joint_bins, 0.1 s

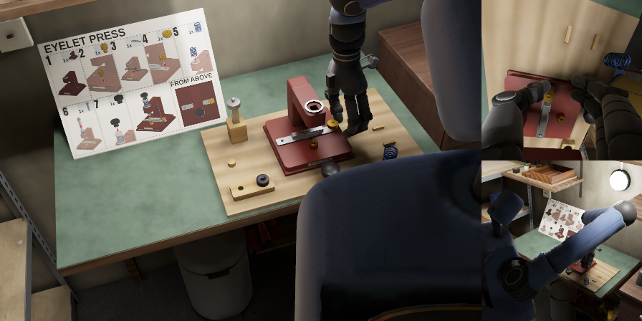R joints 118 7 -120 107 -60 24 -23, 653 89 70, -8 -4 -100, -86 -50 9, 37, tips 0 -32 177, 15 27 178, -15 28 178. Torso joints 637. Base. Camera -296 183 932, 68 13 -72, 9 -99 -9

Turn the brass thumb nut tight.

128 128 129 131 128 127 131 51 128 129 128 128 128 128 128 128 128 128 128 128 128
